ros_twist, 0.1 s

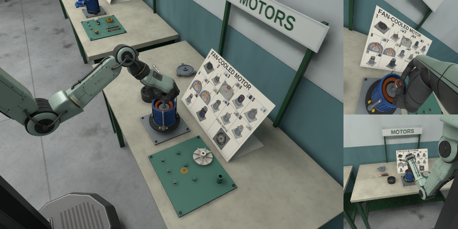R 641 29 158, 4 2 -100, 85 -53 2, 13, tips 22 33 129, 23 77 131, 8 54 77, -13 51 68. Base. Camera 343 -642 835, 31 62 -72, 89 -45 0

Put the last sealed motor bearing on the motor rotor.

twist: {linear: {x: -0.001, y: 0.000, z: -0.025}, angular: {x: 0.00, y: 0.00, z: 0.00}}
gripper: {position: 0.000}
thumb: {thumb_x: 0.000, thumb_y: 0.000, thumb_z: 0.000}
index: {index_x: 0.000, index_y: 0.000, index_z: 0.000}
middle: {middle_x: 0.000, middle_y: 0.000, middle_z: 0.000}
ring: {ring_x: 0.000, ring_y: 0.000, ring_z: 0.000}
cmd_vel: {linear: {x: 0.000, y: 0.000}, angular: {z: 0.00}}
